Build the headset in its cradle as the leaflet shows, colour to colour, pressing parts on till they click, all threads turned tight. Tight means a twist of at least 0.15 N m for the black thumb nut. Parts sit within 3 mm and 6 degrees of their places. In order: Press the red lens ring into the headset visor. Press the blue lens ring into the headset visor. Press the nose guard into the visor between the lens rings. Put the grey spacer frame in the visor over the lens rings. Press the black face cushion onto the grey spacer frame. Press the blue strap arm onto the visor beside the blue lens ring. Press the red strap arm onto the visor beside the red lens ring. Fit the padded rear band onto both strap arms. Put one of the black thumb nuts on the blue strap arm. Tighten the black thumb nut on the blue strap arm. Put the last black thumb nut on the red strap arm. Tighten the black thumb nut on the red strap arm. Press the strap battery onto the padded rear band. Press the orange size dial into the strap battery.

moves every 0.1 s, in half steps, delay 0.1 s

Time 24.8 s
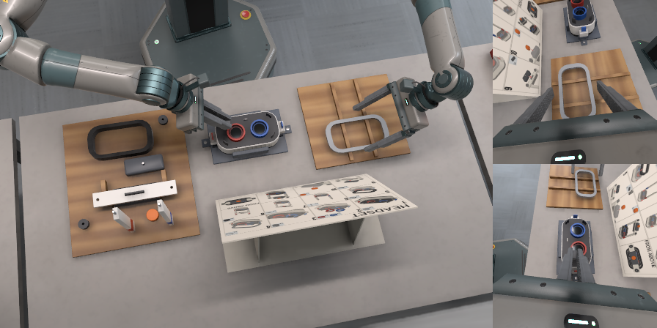C572 R501786368557582506511500401011e382723384 L587796367442581489481500598109e611738458

R551526529
R525522516
hold
hold
hold
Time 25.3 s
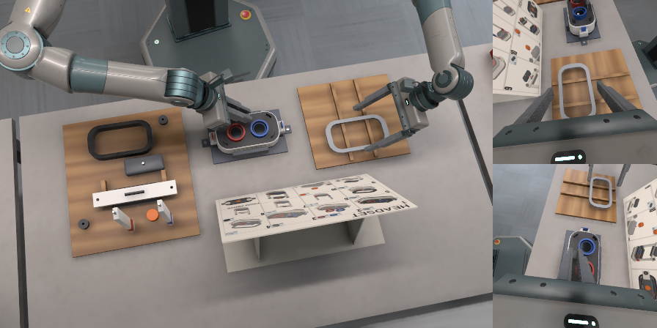C572 R510790373556582511518500402011e389725382 L587796367442581489481500598109e611738458

hold
hold
hold
R497500504 L497498502
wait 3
R497500504 L494514501
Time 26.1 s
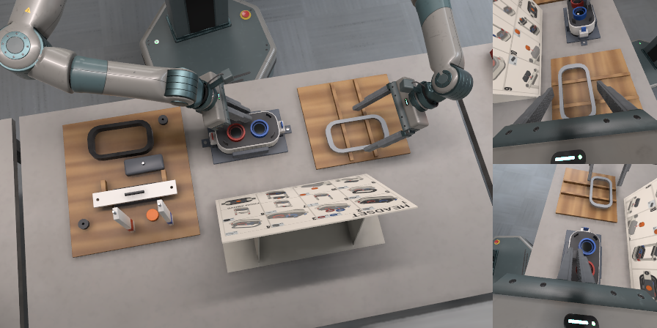C572 R510791373556582510518500402011e388725382 L586796367442581489481500598109e611738458

R497504504 L488528500
R497510504501500497500 L486538499
R499514503 L487534498
R498518501 L491522500
R498520501500500500500 L494510501500500500474
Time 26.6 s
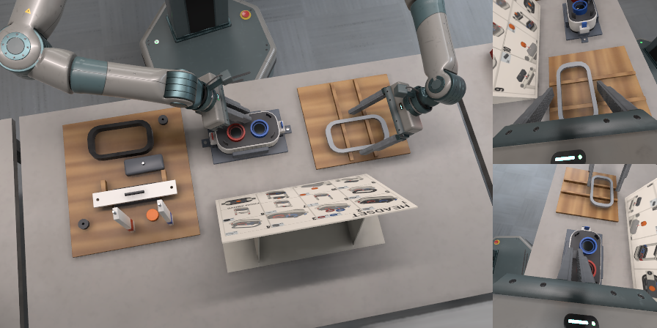C572 R509793373557581511518500402011e388727383 L584803366442581489481500598109e609741458

R499522503
R499524503
R497532504
R497538504
R497538504
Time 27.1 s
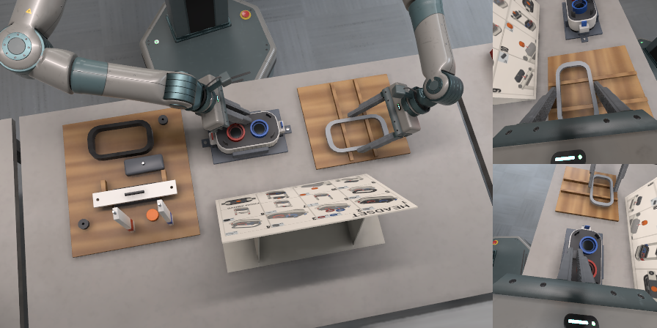C572 R509794373558581510518500402011e388728383 L584803366442581489481500598094e608742457

hold
hold
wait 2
L502500499
L503500496
hold
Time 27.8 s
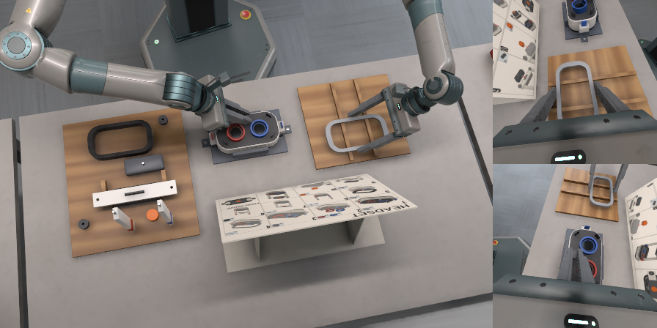C572 R509794373558581511519500402011e388729383 L584803366442581489481500598094e608742457

hold
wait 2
R497520504
R497504504
R497502504
R497500504499500503510
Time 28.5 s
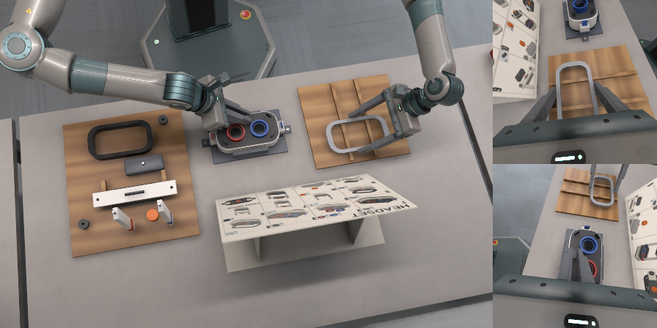C572 R510794373557581511518500402011e388728383 L585803365442581489481500598094e608741457

hold
hold
hold
R498494501 L497494504
R491472500 L497468504
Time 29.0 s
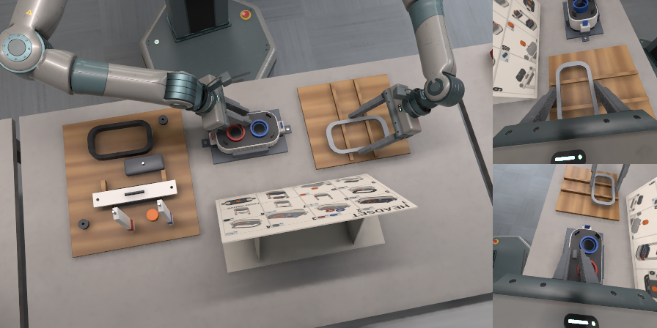C572 R509794374557582511518500402021e388728383 L584803366442581489481500598094e608742457

R476448498 L488438502
R436444492 L446424503e513478502
R394458486501500502520 L398428502
R359482482e392474544 L357442502
R343498478500500504536e384478556 L338454501
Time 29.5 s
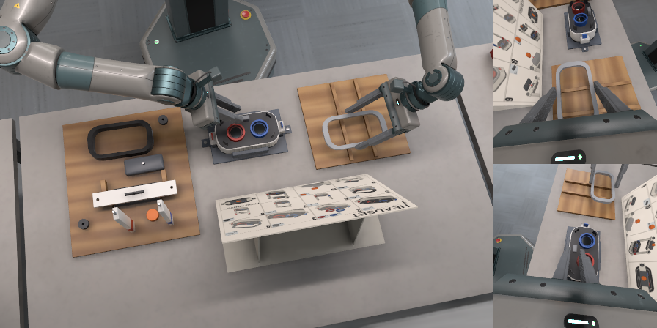C572 R498786372556582510518500402038e375722387 L575792365443581489481500598094e611739458

R338506476e384476563 L332462503
R337510479498500505518 L330464504
R337512479 L330466504
R337512479500502504518 L332468503
R337512479500502504500 L334474502e442506450
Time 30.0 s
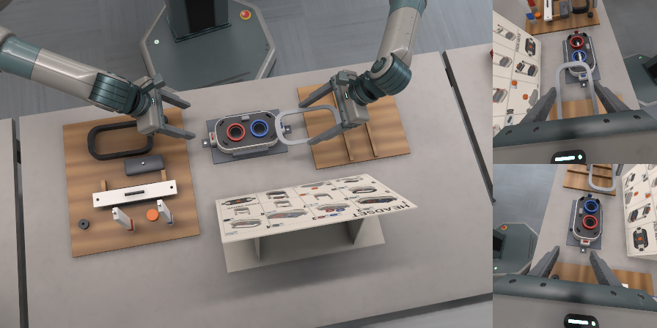C572 R465788367554583510518500402091e352718401 L541785365443581489481500598094e604741452

R337512479498502505515 L339484503e439506449
R340516480498500505500 L358502504
R347518480498500505500 L386522504
R362520483 L426538503
R384524485 L463544503
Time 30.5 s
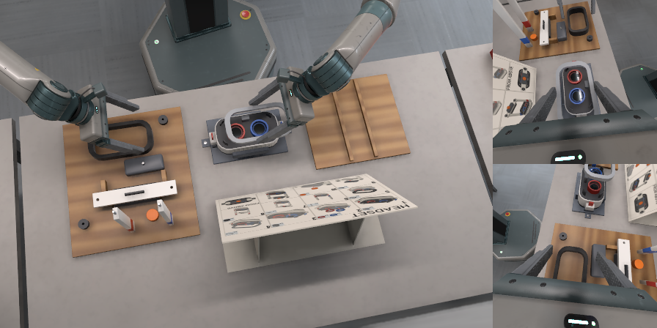C572 R432792362552585509517500401110e337714416 L511784365443581489481500598094e593744444

R414530491 L488534502
R444534495
R471526498
hold
R497504502
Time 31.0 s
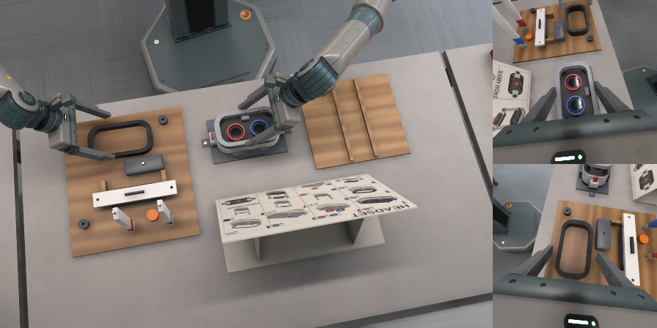C572 R417797360552585509517500401110e334714420 L508790365442581489481500598094e591747445

hold
hold
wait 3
R504496503 L501498506
hold
hold
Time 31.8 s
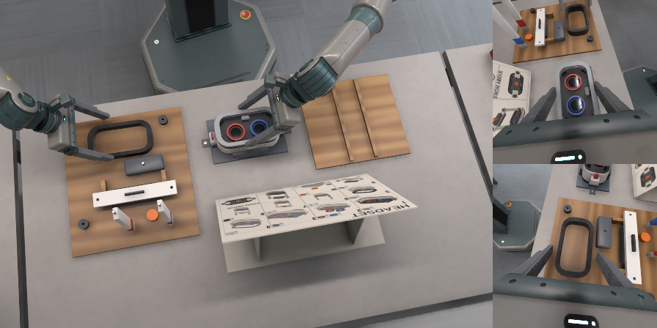C572 R417798360552585509517500401110e334714420 L508790366442581489481500598094e591747445

hold
hold
R506512503 L501500502500500500508
R511526503 L502504503
R514534504 L502510503
R513532502501500502497 L501516502500500500508
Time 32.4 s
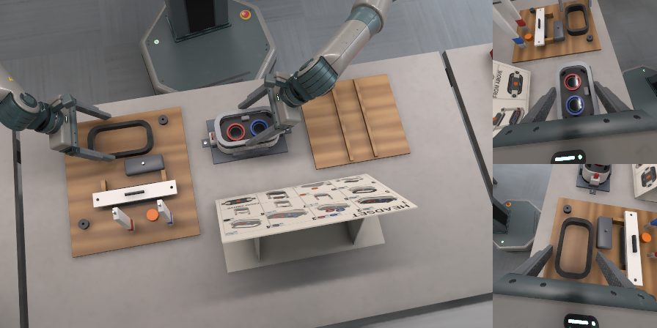C572 R418800360552585509517500401110e335716419 L508790366442581489481500598095e591747445

R508522502500500500496 L501518502
R504514503500502500497 L499520503
R502506503e505496493 L500520504
R502500503498500501497e505496493 L500520504
L502514503
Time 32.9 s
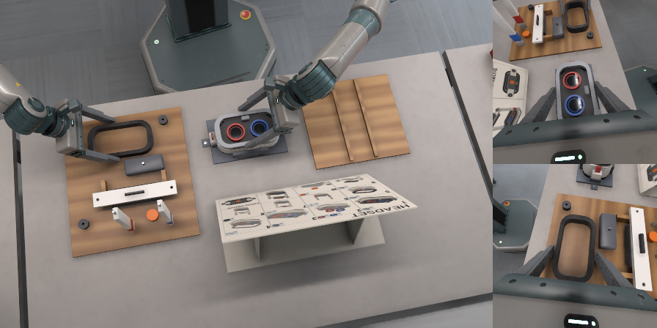C572 R419805360552585509517500401100e336716418 L508794366442581489481500598095e591750446

R501498502500500500497
hold
R501498502500500500497
hold
R502498503500500500497
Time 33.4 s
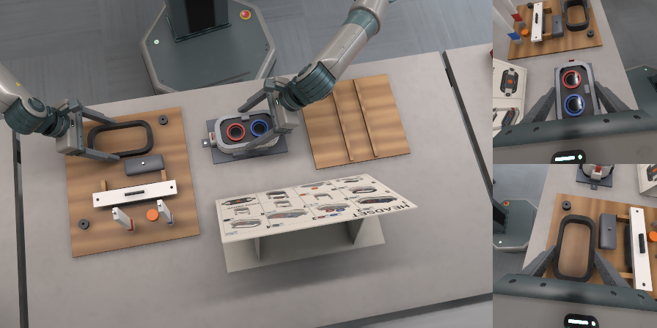C572 R419805360551585509517500401095e336716417 L508796366442581489481500598095e590750446

hold
R502498503500500500497
R501498502
R501498502500500500497
L501498502500500500500
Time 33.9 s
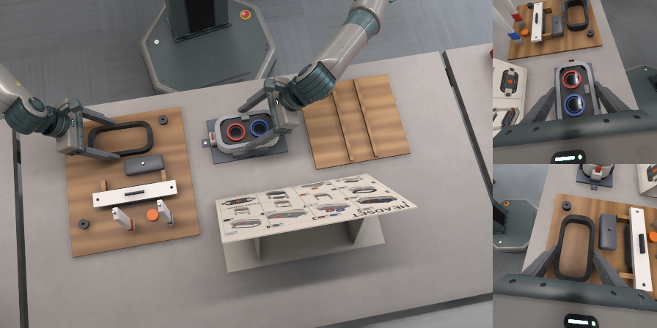C572 R419805360552585509517500401089e336716417 L508796366442581489481500598095e590750446

R501498502500500500497
hold
hold
R501498502500500500497 L501498502500500500510
hold
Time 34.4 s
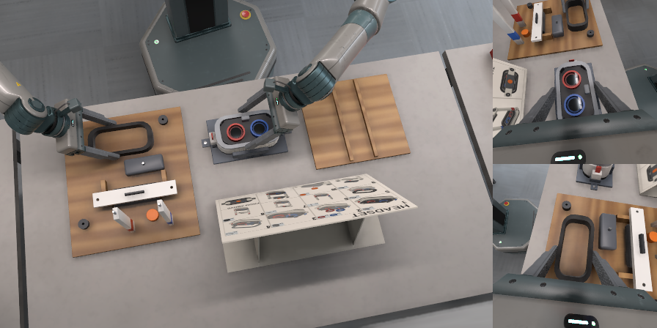C572 R419805360552585509517500401085e336716417 L508796366442581489481500598095e590750446

hold
R502498503498500501497
L510494506
L535484510
R501498502501500502497 L563474518500510500500
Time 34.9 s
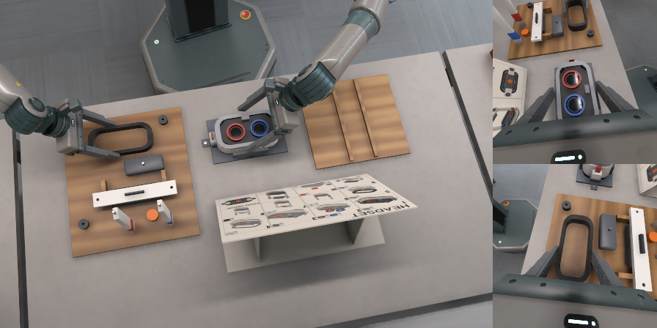C572 R420805360551585509517500401082e336716418 L508795366442581489481500598105e591750447

L583464525500530500500
R501486502 L583460529500554500500
R501456502500500500500 L572464531500572500500
R511422503500500500497 L558468530500582500500
R534390504499500498496 L547472531500588500500
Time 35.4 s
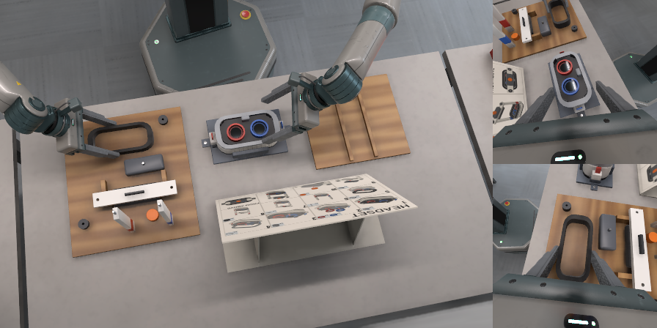C572 R420801360551586509517501401079e336715418 L523789370442581506511500599105e594742444

R570384507 L543474528500590500500
R611410509 L545476527502590499500
R641444510500498500500 L545476527502590499500e422424431
R660474511 L547476526501590497500e427410435
R667486512e592516410 L549476523499590498500e428404442
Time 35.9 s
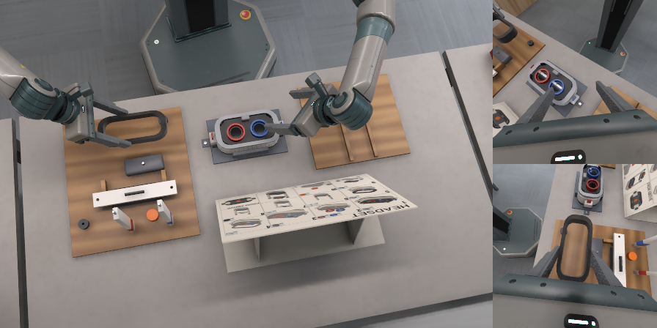C572 R438784361551585509517500401077e342714410 L532785376457581540568500573105e581729431

R671492514 L551474522499588498500e431406451
R671494514498500501500 L553474521499588498500e433416458
R672496516 L554474518499588498500e437422464
R671498514 L554476515499590498500e447428475
R666500515 L553476514500590500500e458426482
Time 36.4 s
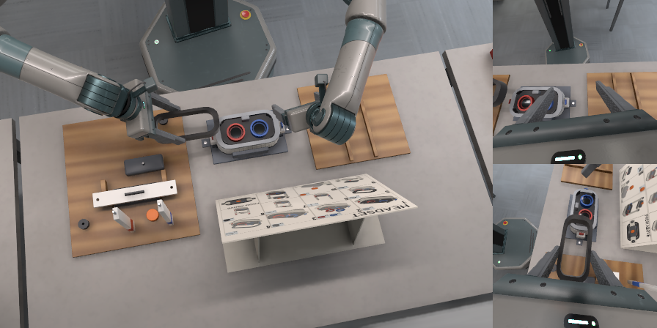C572 R476783363550586509518500402077e365717392 L544780380493581558599500513105e570711423

R656504513499498498500 L553476514500590500500e474428490
R638508512 L552476512500588500500e486428496
R612514511 L552476510500588500500e498434501
R578526509 L551478508500588500500e511440508
R549528505 L550476507500588500500e523446512
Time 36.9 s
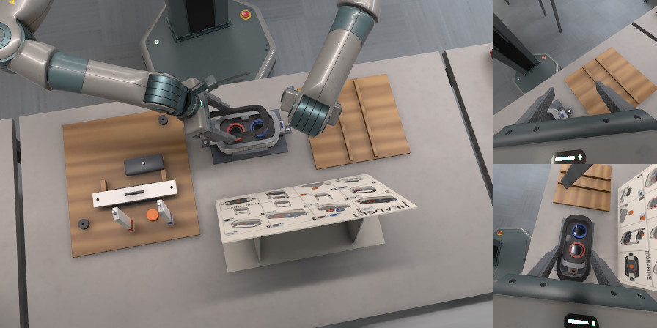C572 R501785365550586510519500402077e387720382 L553776381525581552590500457105e569696422

R524520505 L549476505500588500500e532448516
L548476503500588500500e540446523
R504500503 L545478502500588500500
R501498502500500500497 L544476501500588500500
R501498502500500500497 L541476500500588500500
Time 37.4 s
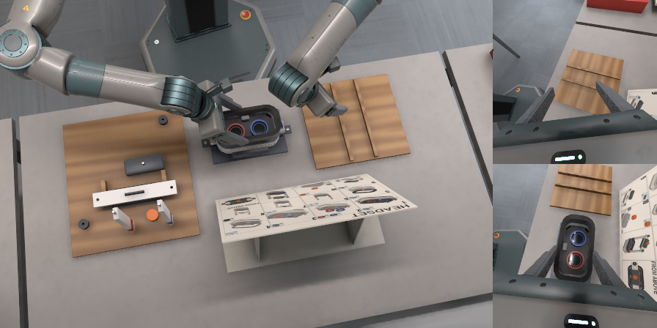C572 R506789365551586510519500402088e390722381 L563771381551581527547499412105e578684427

L541478500500588500500
R501498502500500500497 L538478499500588500500
L537478500501588502500
L534476499501588502500
R502498503498500501497 L532476500500588500500
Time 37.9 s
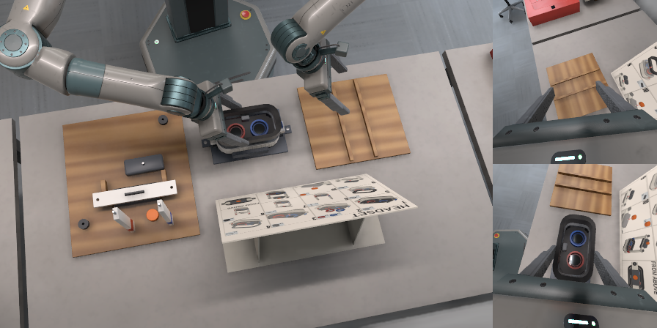C572 R506789365551586510519500402094e390722381 L571767381557582491486500401105e593675438

L530476500500588500500
L528478500500588500500
R501498502500500500508 L526478501500588500500
L525478504500588500500
R499498503500500500508 L524476505500588500500
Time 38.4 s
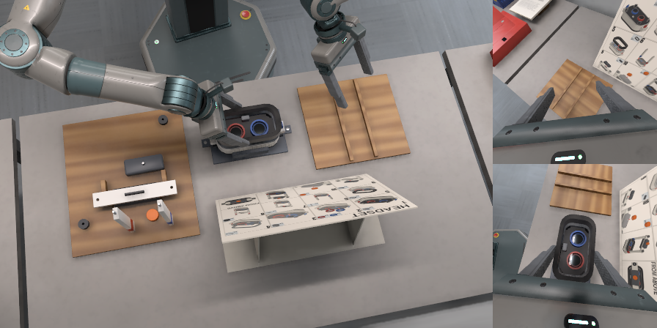C572 R506789365550586510519500402095e390722381 L578763380538582457426500433105e612671457

R499496503 L527474508500588500500
L531474510500588500500e579500628
L539470512500582500500e568504625
L549466518500564500500e561520617
L551468517498542501500e545522592
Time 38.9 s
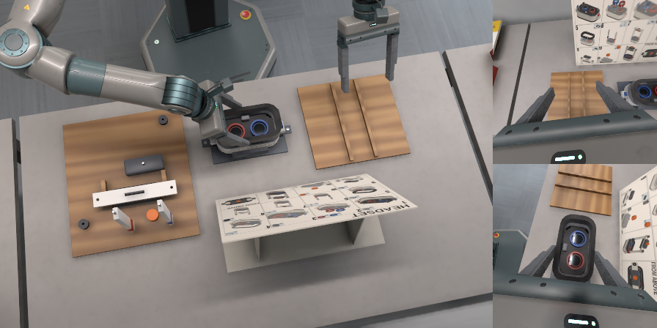C572 R506789366550586510519500402095e390722381 L584758382511582444402500482105e628672483

L536476512498522501500e527518556
hold
L504494503
hold
hold
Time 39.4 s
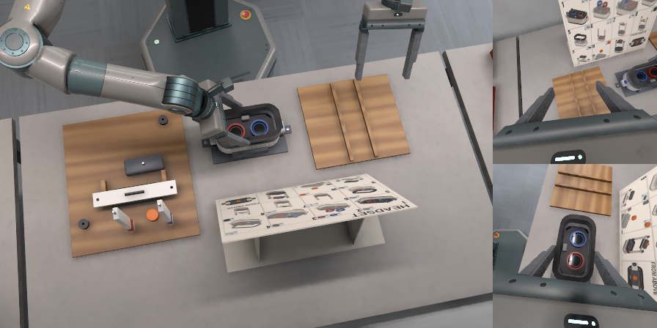C572 R506789365550586510519500402095e390722381 L590755383502582442400500495105e632674491

hold
hold
R498498501
R496500500 L497500502
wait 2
L497498502
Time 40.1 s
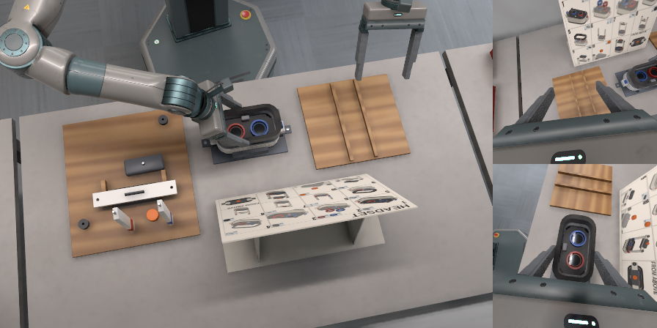C572 R506789365550586510519500402095e390722381 L589755383502582443400500495105e632674491

hold
hold
R499500503500500500490
R498504501
R498510501
R498514501
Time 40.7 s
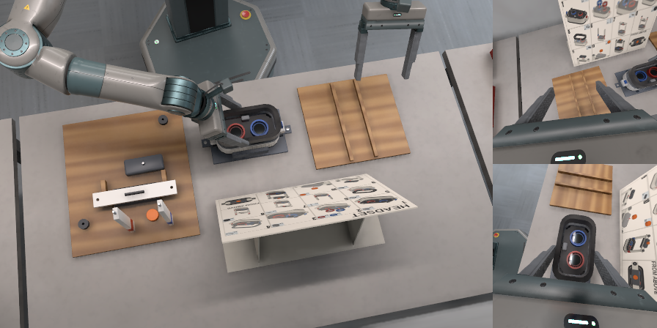C572 R505790365550586510519500402095e390722381 L589755384502582443400500495105e632674491

R499518503
R499520503
R499522503
R499524503
R497530502
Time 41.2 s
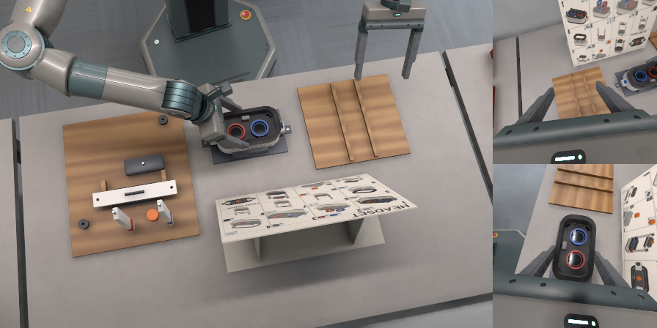C572 R506792365551585510519500402095e390724382 L589755384502582442400500495105e632674491

R497536502
R497536502501500502500
R497536502
hold
hold
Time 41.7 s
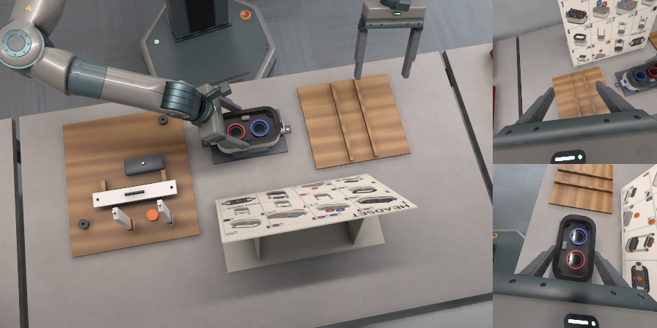C572 R506793365552585510519500402095e390725382 L589755384502582442400500495105e631674490

R497518502
R497504502
R497500502
R497500502500500504510
hold
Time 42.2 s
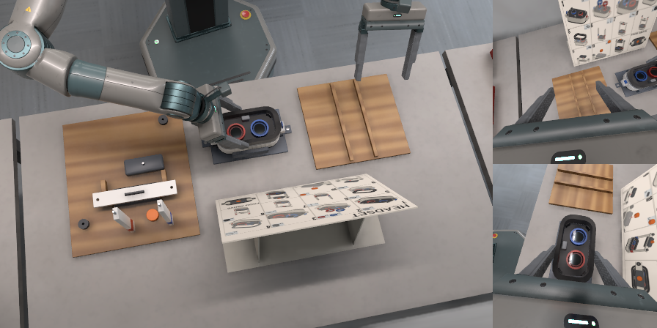C572 R505793365551585510519500402105e389725382 L589755383502582443400500495105e632674491

hold
hold
R497492504
R491468500
R481442495499504498500
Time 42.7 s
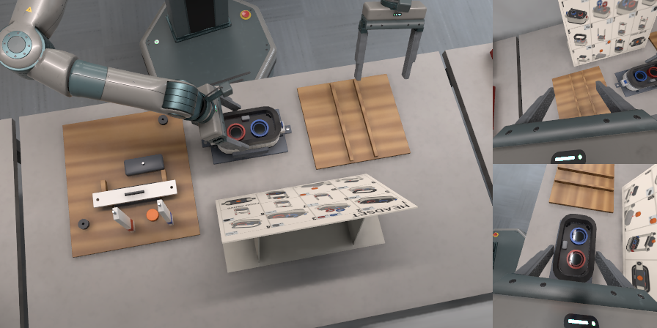C572 R505792365550586510519501402105e390724382 L589755384502582442400500495105e632674491

R463420479499518498500
R447418463499536498494
R436434447500554500500e436456517
R433458437501564497484
R434476431501568497500
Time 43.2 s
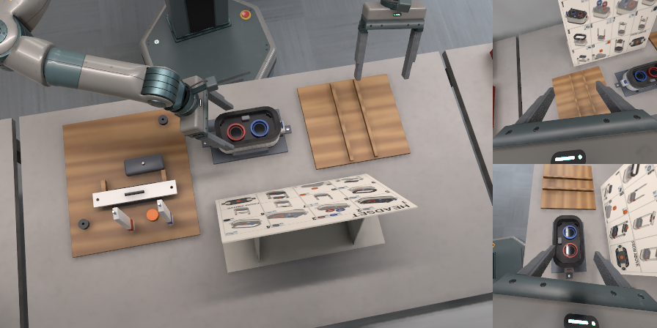C572 R495778357552585496493500400086e379716384 L589755384502582442400500495105e632674491

R434488431499570498488
R435490429499570498500
R433490430499572498488 L499498503
R431490431499572498500
R431490431499572498488e490498506
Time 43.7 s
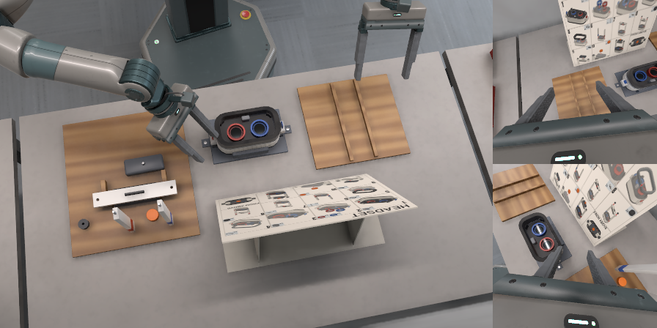C572 R482776343545585471446500416062e371715388 L589755384502582443400500495105e632674491

R431490431497570499500e495498503
R430492429497572499489e503498498
R429492430497572499500e507500496
R429492430497572499496
R430494429497568499500
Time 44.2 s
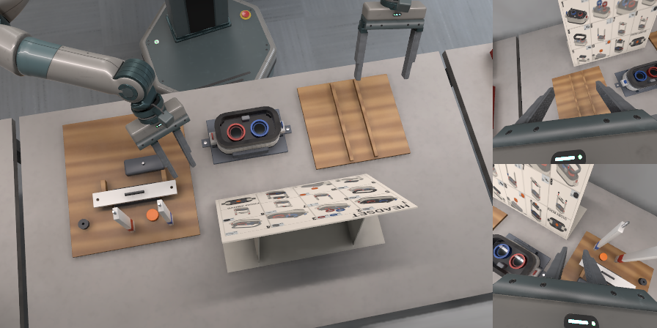C572 R466774326523584451409500457035e370714388 L589755384502582443400500495105e632674491

R434496427498560501500
R450502432498544501500
R467506441498526501500
R483506461
hold
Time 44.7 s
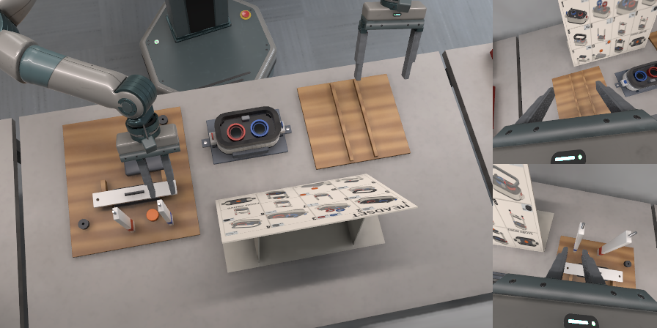C572 R458775314510584447402500481035e374715386 L589755383502582443400500495105e632674491

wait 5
R501498502
hold
R501498502
hold
hold
R504504486
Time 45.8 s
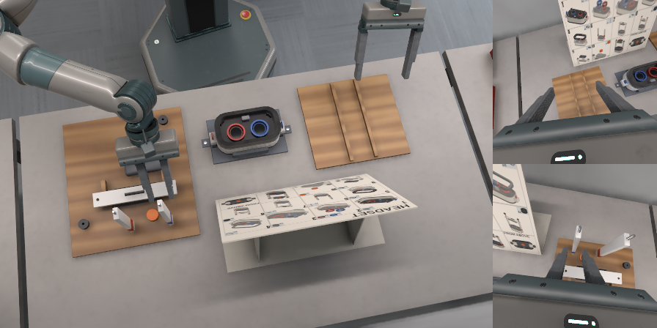C572 R458776313510584446402500481035e374716386 L589755384502582443400500495105e632674491

R507512471
R509518458
R509518454
R507516459e530506488
R506510469e526504490
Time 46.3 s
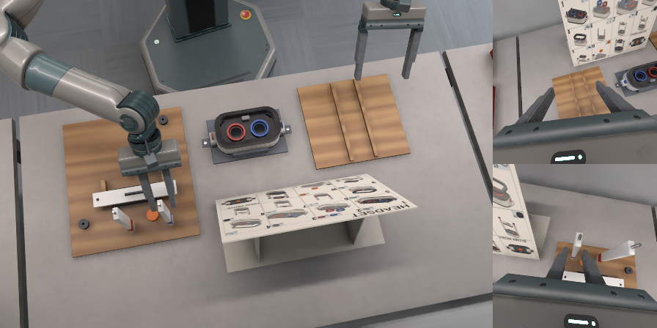C572 R460779307510584447402500481035e379717384 L589755383502582443400500495105e632674491

R503506480e518500492
R500502491499500498464
hold
R498498501
hold
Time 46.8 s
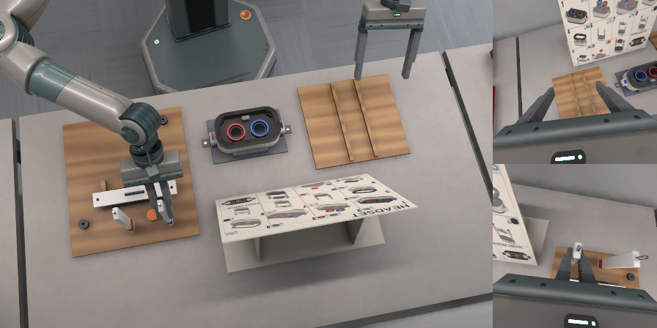C572 R460780303511584446402500481011e380717384 L589755384502582443400500495105e632674491

R499492503
R501466502
R501432502
R507392505
R518366511
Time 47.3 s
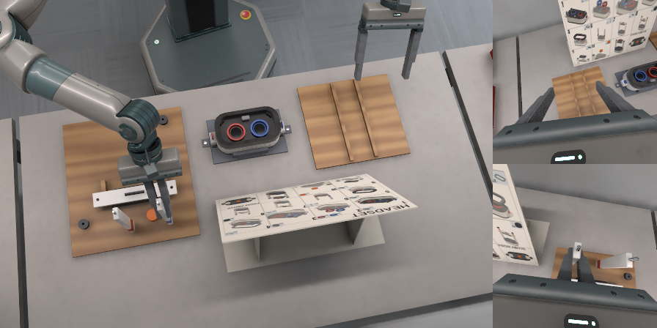C572 R460772303511584446402500481011e380713383 L589755383502582443400500495105e632674491

R541358525
R569366537e554434477 Le500502496
R600394552
R620422563
R634446572
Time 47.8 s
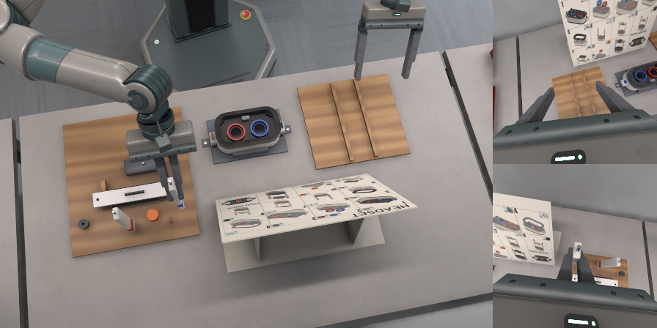C572 R475747311511584446402500481011e390702379 L589755384503582443400500495105e632674491

R639456576
R638462583
R634464592e624472483
R626464602
R617466611
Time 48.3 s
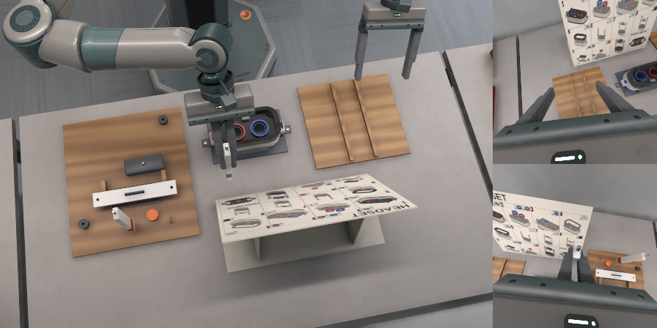C572 R506739330510584446402500481011e413696375 L589755384502582443400500495105e632674491

R607466621500500500500
R599468628
R595472633
R590482633e606452517
R581518624e599468518
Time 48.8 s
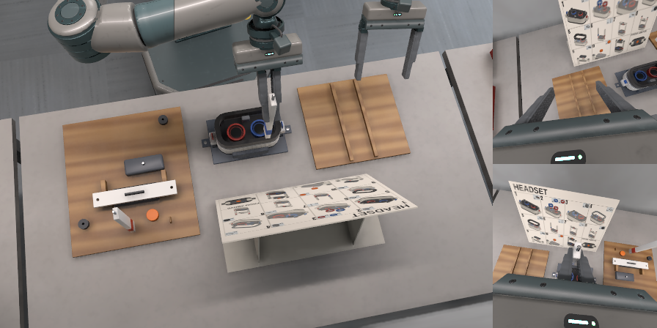C572 R525734353510583446402500481011e435691376 L589755384502582443400500495105e632674491

R569560606e587500516
R547604575
R524628544502500499500
R508628518
R500614509
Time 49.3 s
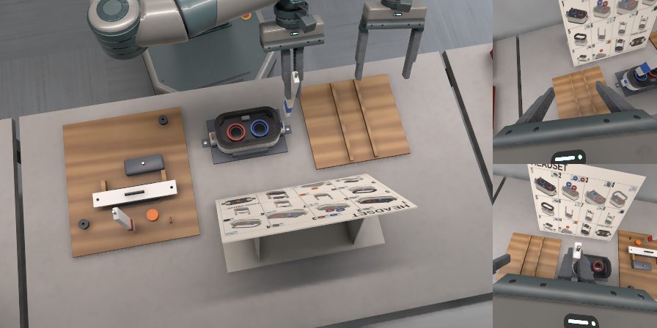C572 R535753368510584446402500482011e447697378 L590755384502582443400500495105e632674491

R498590505
R498568505
R497542504
hold
hold
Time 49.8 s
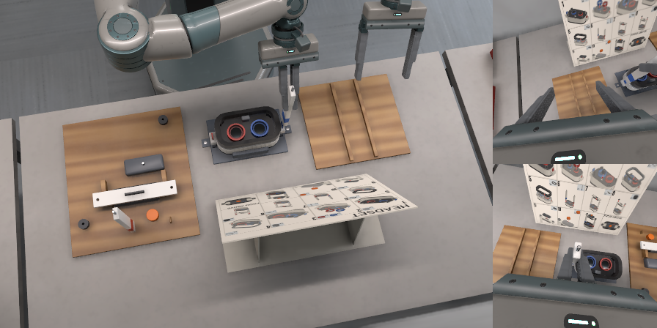C572 R535767368510584446402500481011e447706378 L590755384502582442400500495105e632674491

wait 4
R496498500
hold
hold
R496496500
hold
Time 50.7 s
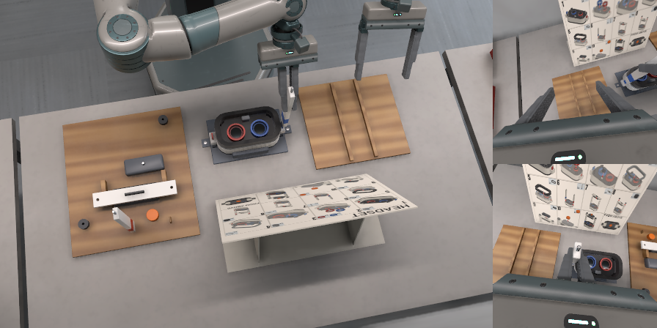C572 R534767368510584446402500481011e447706378 L589755384502582442400500495105e632674491

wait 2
R494504501
R491508500
R491510500
R494508501
R496508500
